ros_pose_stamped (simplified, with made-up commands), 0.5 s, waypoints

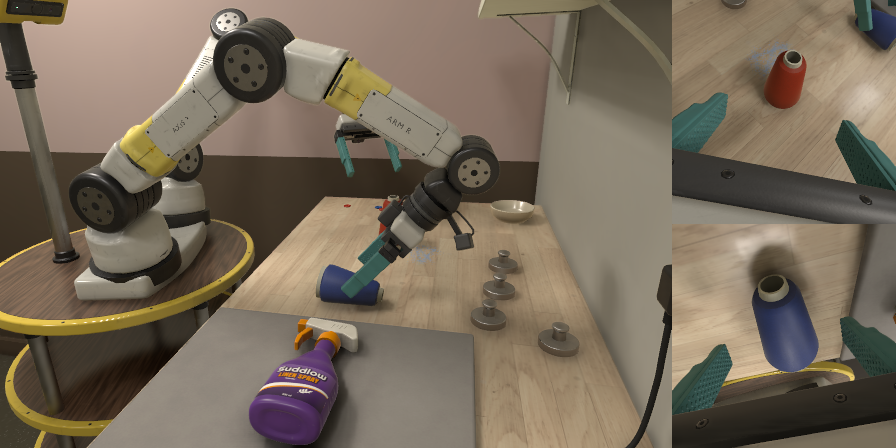R 525 -272 58, -64 19 -74, -28 -96 0, 110. L 584 90 154, 21 -65 -73, -95 -32 1, 110. Camera 487 -1012 417, 0 94 -34, 100 -1 -4
right_pose: {position: {x: 0.5253, y: -0.2721, z: 0.0575}, orientation: {x: -0.924, y: 0.132, z: 0.355, w: 0.050}}
right_gripper: {position: 0.1100}
left_pose: {position: {x: 0.5840, y: 0.0896, z: 0.1539}, orientation: {x: 0.755, y: -0.543, z: 0.296, w: 0.217}}
left_gripper: {position: 0.1100}

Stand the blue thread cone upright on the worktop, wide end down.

right_pose: {position: {x: 0.5155, y: -0.2700, z: 0.0249}, orientation: {x: -0.917, y: 0.135, z: 0.371, w: 0.056}}
right_gripper: {position: 0.0700}
